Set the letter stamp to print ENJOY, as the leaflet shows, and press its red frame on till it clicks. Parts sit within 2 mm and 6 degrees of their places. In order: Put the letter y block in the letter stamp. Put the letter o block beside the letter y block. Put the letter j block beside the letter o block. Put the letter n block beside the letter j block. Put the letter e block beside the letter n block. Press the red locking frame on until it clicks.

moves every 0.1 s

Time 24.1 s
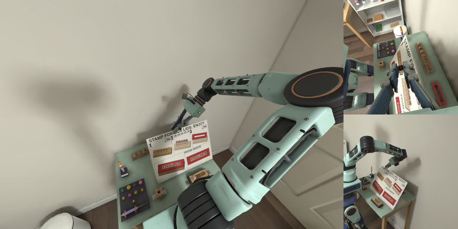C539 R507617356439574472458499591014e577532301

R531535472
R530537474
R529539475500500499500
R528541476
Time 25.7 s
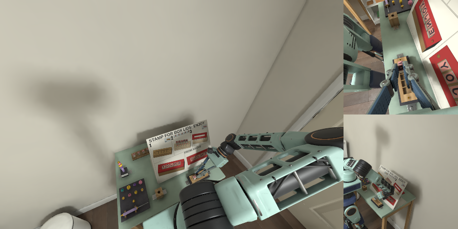C539 R541679326439574472459500591014e602562290

hold
R500500500
hold
R500502500
R499504500
R499505500
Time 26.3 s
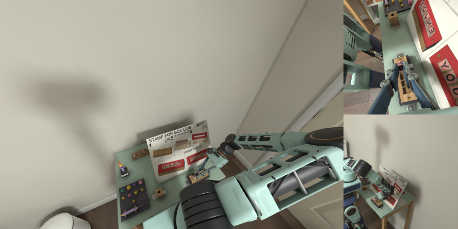C539 R541680326439574473459500591014e602563291

R500505500
R500505500
R500506500
R500506500
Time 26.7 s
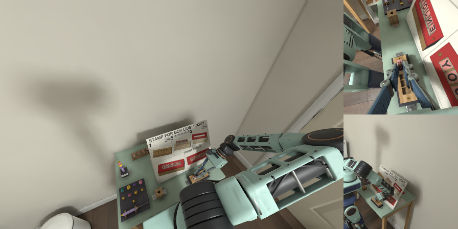C539 R541682326439574473459500591014e603564292

hold
hold
R500500500
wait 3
R500500500500500500510
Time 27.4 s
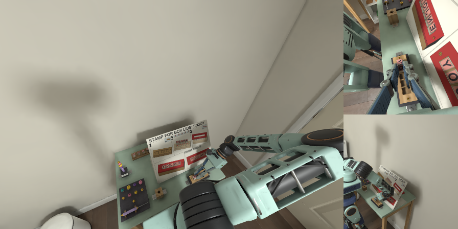C539 R541683326439574473459500591014e603565292

R500500500500500500507
hold
hold
R500497500500500500509
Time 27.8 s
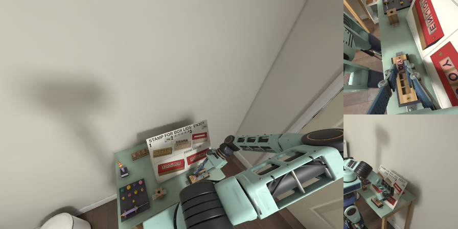C539 R541683326439574473459500591021e603565292

R500489500
R495480500
R484472499
R472469499
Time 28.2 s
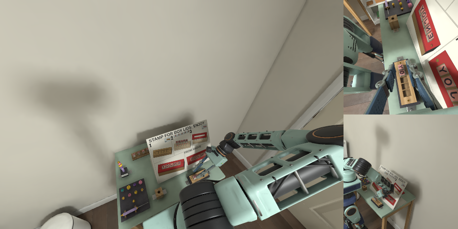C539 R538675326439575473459500591030e601558290

R462469499
R455471499500499501500
R454473499
R453472500
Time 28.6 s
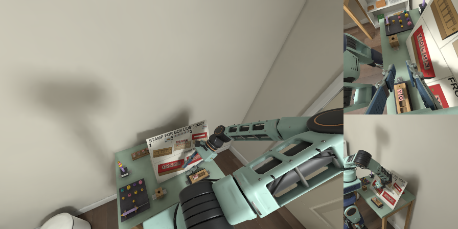C539 R520662325440575472458500591030e594548292

R453472500
R453472500
R453473501
R453473503
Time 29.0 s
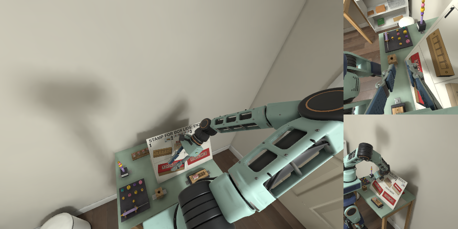C539 R500650325440575472458500591030e586539297

R452473504500500502500
R452474505
R452476508500500501500
R452477510
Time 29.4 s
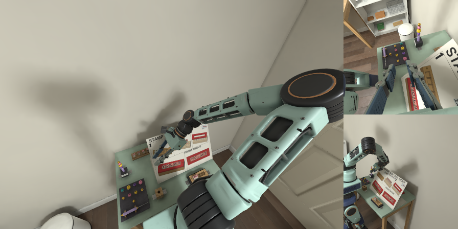C539 R479639327440575471457500590030e575533305

R452478513
R452481517500500502500
R454487523
R456492529e473509534
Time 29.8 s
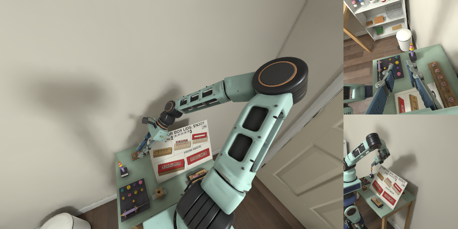C539 R461632332440575471457500590030e562531316

R461500535500500501500
R467508539
R472517543
R481525542501500500500
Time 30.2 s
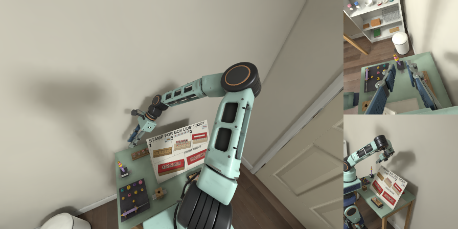C539 R443634350440574470456501590030e550539332

R491533539
R498540535
R506546528
R511549522
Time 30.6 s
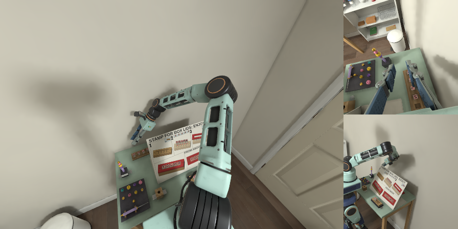C539 R440648363440574470455501590030e545554344

R515549516501500500500
R516550513
R514546510
R511539506
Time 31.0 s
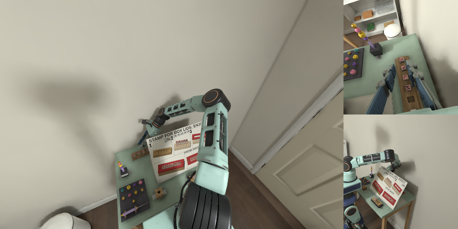C539 R446669370440574470455500589030e546569349

R506531503
R502520501
R500508500
R501502500
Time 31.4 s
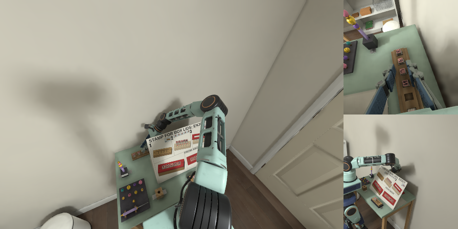C539 R448681371440574470455500589030e546576351

hold
hold
R500506500
R500512500
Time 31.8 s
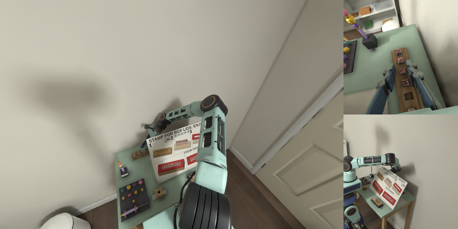C539 R448682371440574470455500590030e546576351

R500515501
R500513500
R501508500
hold
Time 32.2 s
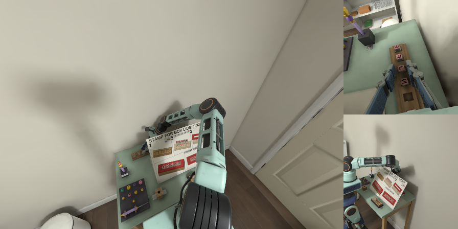C539 R448687371440574470455500589030e545580352

R500500500
R500500500500500500479
hold
R500500500
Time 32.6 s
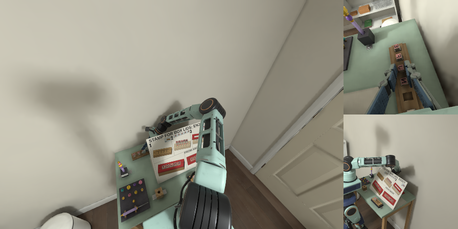C539 R448687371440574470455500590017e545580352

hold
hold
hold
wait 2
R500490500
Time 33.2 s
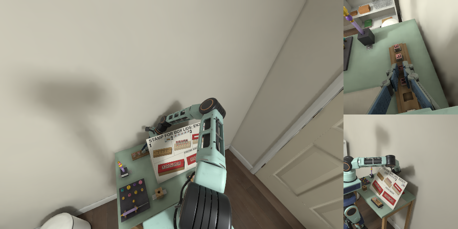C539 R448687371440574470455500590014e545580352

R500478500
R499465499
R496456498
R491450495
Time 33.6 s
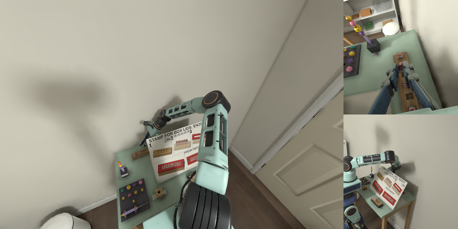C539 R447671371440574471456499590014e546570349

R487447491
R486448486
R487449482
R491453476
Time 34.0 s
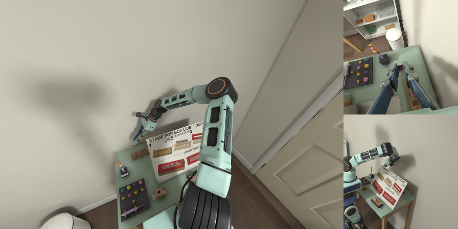C539 R442651365440575471456500590014e545553343

R496455469499500501500
R504461462499501501500
R512467458
R522478458
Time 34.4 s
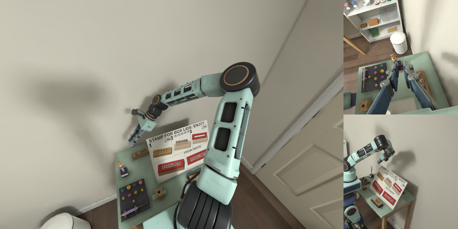C539 R444634350440575472457499590014e551537330

R531487459
R540497464
R545505470
R549512478499500500500e535503471
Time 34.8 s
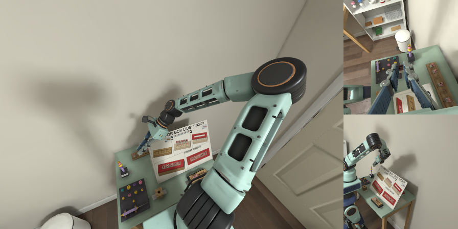C539 R463632333439574472457499590014e564531315

R551517484
R551521489
R552523492
R551523494
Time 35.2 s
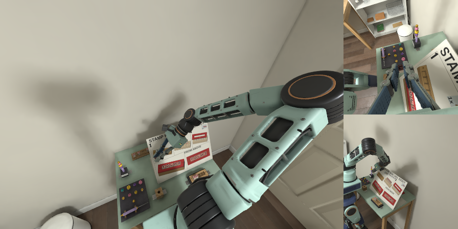C539 R485641328439574472458500591014e578535304

R552525495500500499500
R551526497
R551526499
R550526500
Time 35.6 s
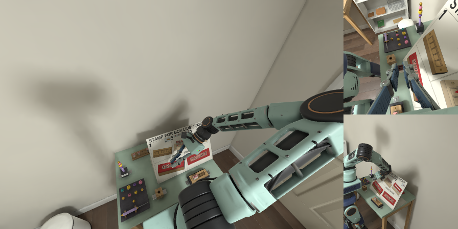C539 R504650327438574472458499591014e588541296

R551526501
R551527501500500499500
R551527501
R551527502
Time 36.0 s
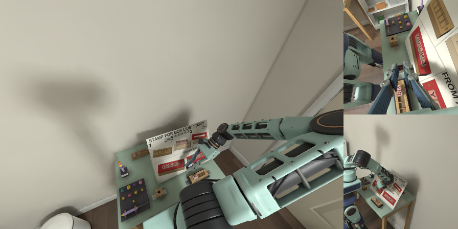C539 R528663328438573472458499591014e596549291

R550527502
R544529501500501498500
R535530500
R518527500500500499500
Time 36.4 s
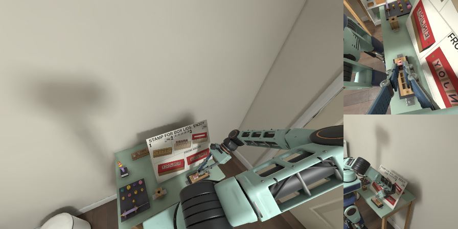C539 R544673328438574473459500591014e601558289

R505522500
R499513500
R499505500
hold
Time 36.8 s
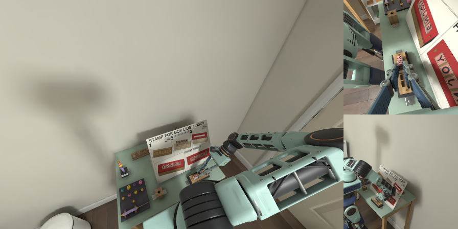C539 R545679328439574472459500591014e603563290

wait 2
R500501500
R500504500
R500505500
R500506500
